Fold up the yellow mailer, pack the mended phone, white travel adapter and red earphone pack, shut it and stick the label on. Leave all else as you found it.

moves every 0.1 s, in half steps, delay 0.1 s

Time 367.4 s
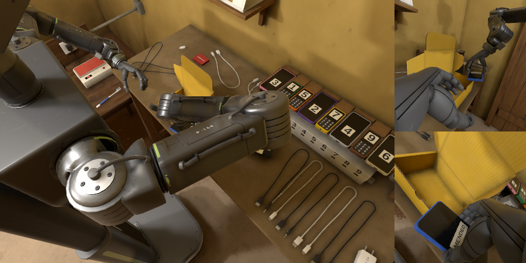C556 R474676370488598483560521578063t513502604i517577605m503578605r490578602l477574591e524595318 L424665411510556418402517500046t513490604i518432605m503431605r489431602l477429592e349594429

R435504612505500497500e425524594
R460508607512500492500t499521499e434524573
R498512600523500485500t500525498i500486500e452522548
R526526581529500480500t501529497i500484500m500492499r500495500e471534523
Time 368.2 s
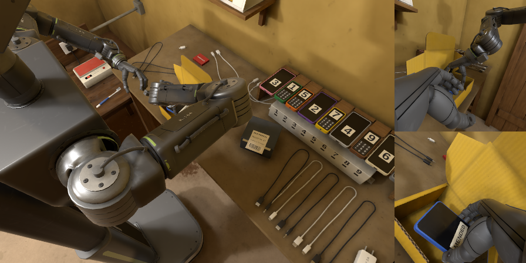C556 R470684399499600498560502580063t513502605i518577605m503577605r489577602l477574591e509604337 L424665411510557418402517500046t513490604i518432605m503431605r489431602l477429592e349594429

R505572497
R504556495
R504542495t501528497i499485500m500493500
R501530496e491532490
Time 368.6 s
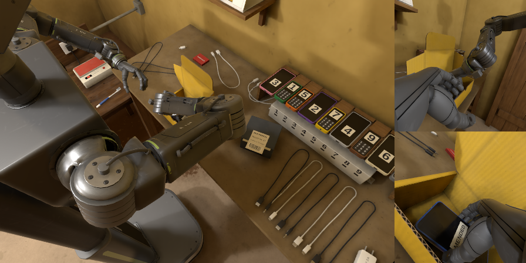C556 R471696399500600500560500580063t513502605i517577605m503577605r489577602l477574591e506616335 L424665411510557418402517500046t513490604i518432605m503431605r489431602l477429592e348595429

R501518496
hold
Rt501526497i500485500
hold
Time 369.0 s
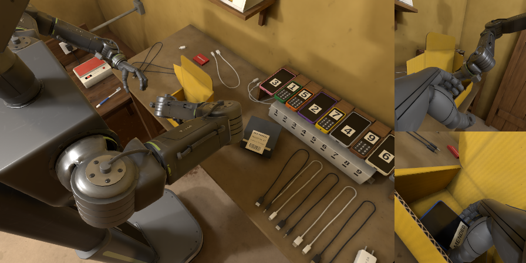C556 R471699399500600500560500580063t513502605i517577605m503578605r489577602l477574591e505618334 L424665411510556418402517500046t513490604i518432605m503431605r489431602l477429592e349594429

Rt500525498i500486500m501493499
Rt500523498i500487500m501494499
Rt500513500i500493500m500497500r500498500
R500500497t500501500i500499500m499500500r500499500
Rt500499500i500501500m499501500r500501500l500501500
Rt500499500i500502500m500502500r500502500l501500500
Rt500499500i500502500m500502500r500503500l500501500
Rt500498500i500503500m500503500r500503500l500502499
Rt500494500i500505500m500507500r500506500l499509496
Rt499495500i500504500m500508500r500504500
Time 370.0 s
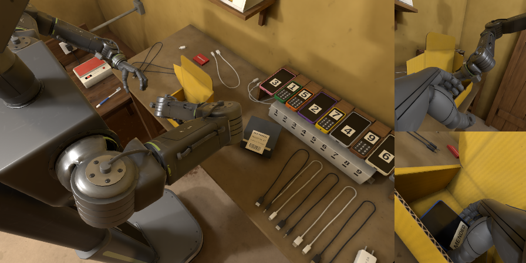C556 R471699399500600500560500580070t513498604i517581605m503581605r489581602l477576591e505619333 L424665411510556418402517500046t513490604i518432605m503431605r489431602l477429592e349594429

Rt499498500m501507500
Rm501503500
Rm500499500
hold
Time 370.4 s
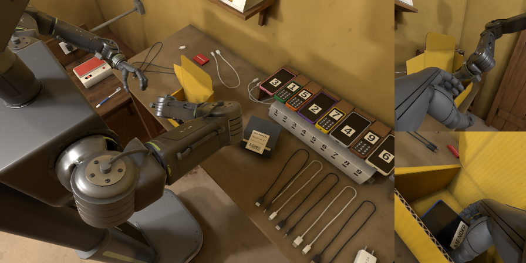C556 R471699399500600500560500580079t513495604i517584605m503587605r489584602l476584587e505619333 L424665411510556418402517500046t513490604i518432605m503431605r489431602l477429592e349594429

R500494497m500497500
R500482497
R500468497m500498500
R500456497
R498440496
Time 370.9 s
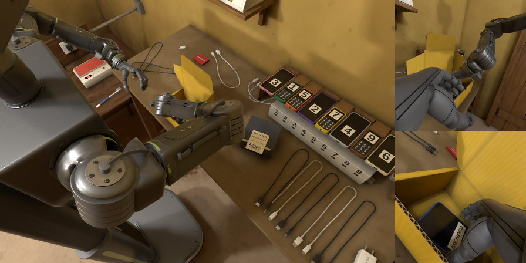C556 R471696399500600500560500580077t512495604i517584605m503585605r489584602l476584587e506618333 L424665411510556418402517500046t513490604i518432605m503431605r489431602l477429592e349594429

R497420495e520454504
R489410485503500505500e528448497
R478414466510500513500
R468428445516500524500
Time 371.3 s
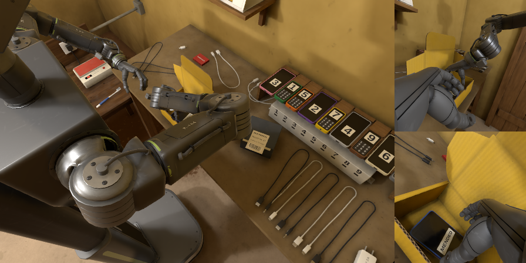C556 R470684398499600501561500580077t512495604i517584605m503584605r489584602l476584587e509612333 L424665411510556418402517500046t513490604i518432605m503431605r489431602l477429592e349594429

R465446424524498533500
R479458407526496535500
R513466391522492526500e570494384
R544472381517490520500e575478360
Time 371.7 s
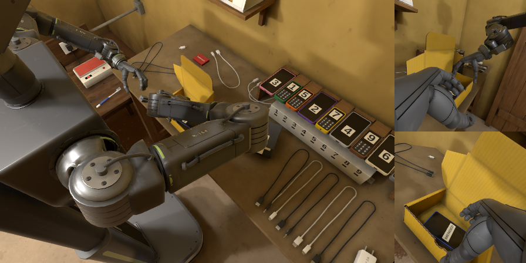C556 R465676387483598513560499580077t513495604i517584605m503584605r489584602l476584587e517610324 L424665411510556418402517500046t513490604i518432605m503431605r489431602l477429592e349595429

R568474374513488513500e572462341
R579476373509486510500e561456324
R582476373509486508500e547446313
R570478391508486506500e527452330
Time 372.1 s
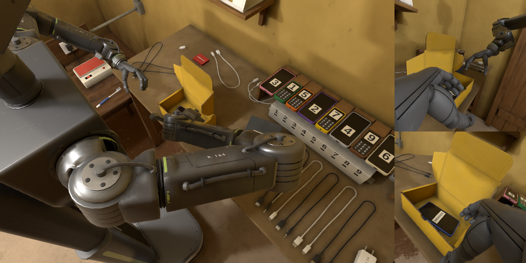C556 R475671369475595519554497584077t512495604i517584605m503584605r489584602l476584587e529606301 L424665411510556418402517500046t513490604i518432605m503431605r489431602l477429592e349594429

R546484426
hold
R507496485
hold
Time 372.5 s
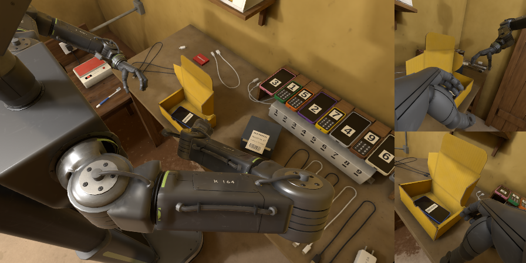C556 R483669358472594520550496586077t512495604i517584605m503584605r489584602l476584587e532600280 L424665411510557418402517500046t513490604i518432605m503431605r489431602l477429592e349595429

hold
hold
hold
hold
R501500496
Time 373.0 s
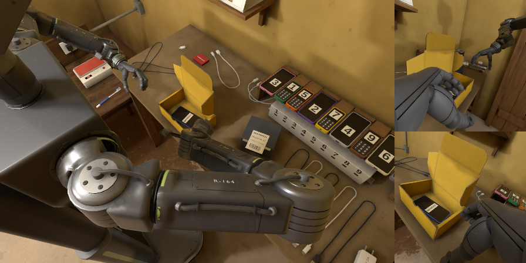C556 R483669358472594520550496587077t512495604i517584605m503584605r489584602l476584587e532600279 L424665411510556418402517500046t513490604i518432605m503431605r489431602l477429592e349595429

R501500496
hold
hold
hold
R534498468496516502500t500506500i500494500m500494500r500496500l500489504
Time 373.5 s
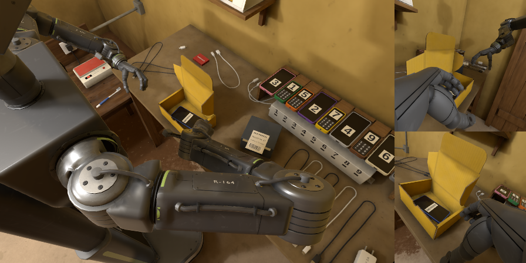C556 R483669357472594520550496587077t512495604i517584605m503584605r489584602l476584587e532600278 L424665411510556418402517500046t513490604i518432605m503431605r489431602l477429592e349595429

R570498441489530504500t500512500i500488500m500489500r500490500
R599496419485542506500t500512500i500488500m500488500r500489500e482478378
R611496407482548506500t500509500i500495500m500497500l500498501
R615494406482550506500t500502500i500498500m500499500r500499500l500499500
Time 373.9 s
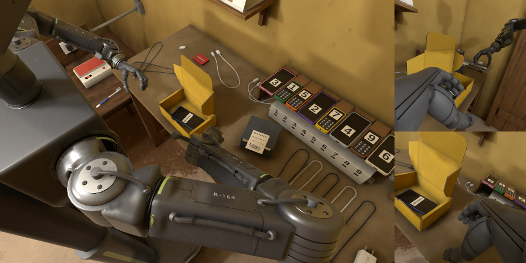C556 R493669349473594519562502578054t513506604i517572605m503573605r489574602l476574591e531598268 L424665411510556418402517500046t513490604i518432605m503431605r489431602l477429592e349595429

R616496407483550504500t500506500i500497500m500498500r500498500e456482380
R616496407482550506500t501516499i500491500m500494500
R616496407482550506500t500502500i500499500m500499500
R616496404482550506500t500495500m500499500
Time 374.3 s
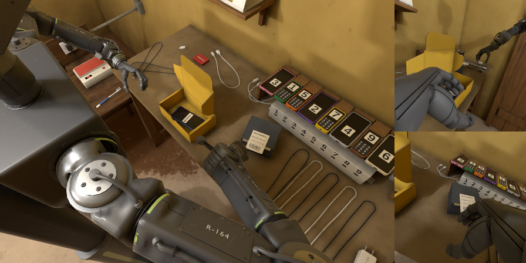C556 R514668333475595517583512555039t513517604i517567605m503570605r489572602l477573591e523594245 L424665411510556418402517500046t513490604i518432605m503431605r489431602l477429592e349594429

R616496404482550503500
R615500406483550502500
R615500409483550499500
R614504410484550497500t500499500
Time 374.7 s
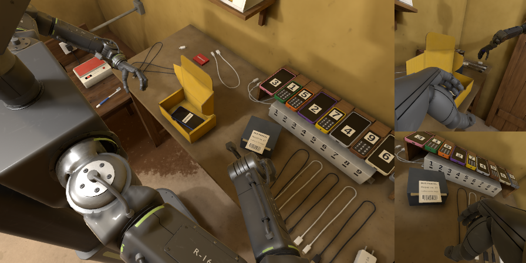C556 R532668319477596515594518530049t513509604i517570605m503571605r489571602l477573591e516592235 L424665411510557418402517500046t513490604i518432605m503431605r489431602l477429592e349594429

R614506410484550494500
R613510412485550493500
R610512415485550490500
R609514416485550487500
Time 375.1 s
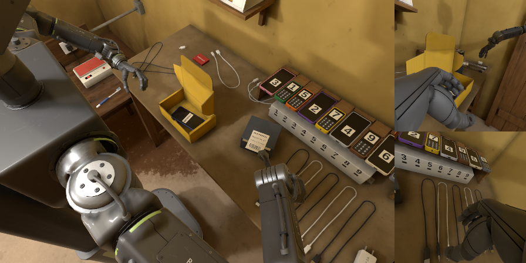C556 R548669306482598513598517506050t513508604i517570605m503571605r489571602l477573591e514592232 L424665411510557418402517500046t513490604i518432605m503431605r489431602l477429592e349594429

R608516418484548484500
R608516418484548484500e519500521
R606516419484548484500e524498528
R606516419484548482500e529500537
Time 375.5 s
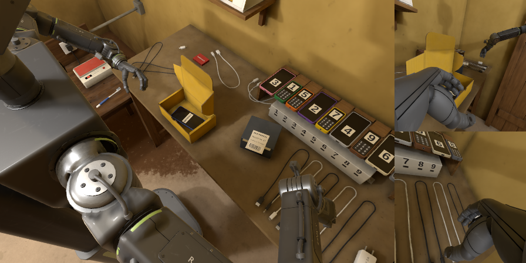C556 R567672292493599508596509475050t513508604i517570605m503571605r489571602l477573591e516592234 L424665411510557418402517500046t513490604i518432605m503431605r489431602l477429592e349594429

R606518419484548482500
R608518421484548482500
R606522422484548484500
R599534429486540486500
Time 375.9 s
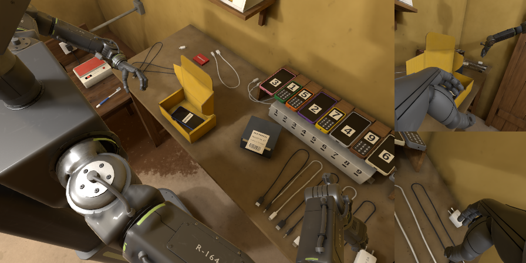C556 R582675280501600501589500454050t513508604i517570605m503571605r489571602l477573591e519592239 L424665411510557418402517500046t513490604i518432605m503431605r489431602l477429592e349594429

R587550437489532488500
R569568448492520491500
R555576460e526540569
R535558474
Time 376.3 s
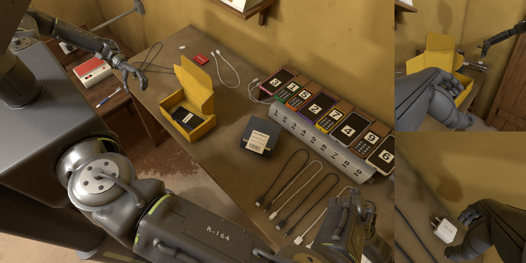C556 R596683270506600495579493439050t513508604i517570605m503571605r489571602l477573591e524596248 L424665411510557418402517500046t513490604i518432605m503431605r489431602l477429592e349594429

R517534488
hold
hold
hold
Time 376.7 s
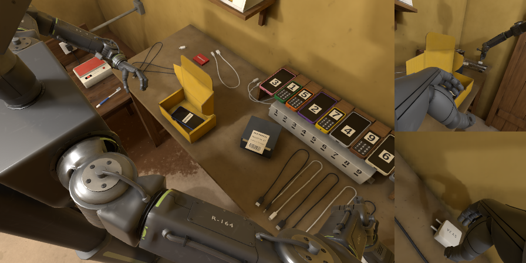C556 R599689268507600495579491439050t513508604i517570605m503571605r489571602l477573591e527600254 L424665411510557418402517500046t513490604i518432605m503431605r489431602l477429592e349594429

hold
hold
hold
R499500502
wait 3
R507512495500508497500
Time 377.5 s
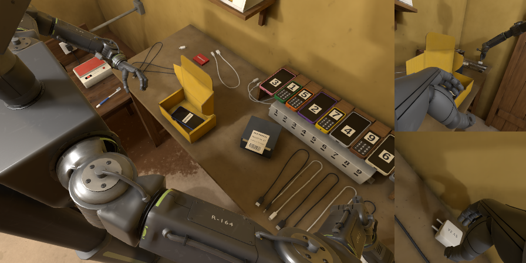C556 R599689268507600494579491439050t513508604i517570605m503571605r489571602l477573591e527600255 L424665411510557418402517500046t513490604i518432605m503431605r489431602l477429592e349594429

R513524490500514497500
R516534490498514496500
R511536493
R505534497498504499500
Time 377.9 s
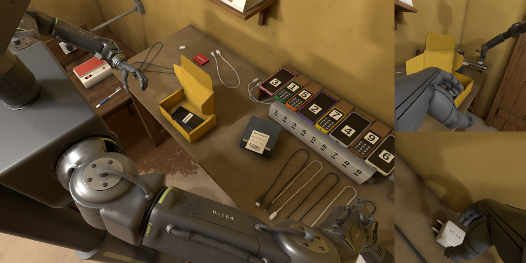C556 R602694267508599493575490434050t513508604i517570605m503571605r489571602l477573591e528604260 L424665411510557418402517500046t513490604i518432605m503431605r489431602l477429592e349594429

R500530497
R498522499
hold
hold
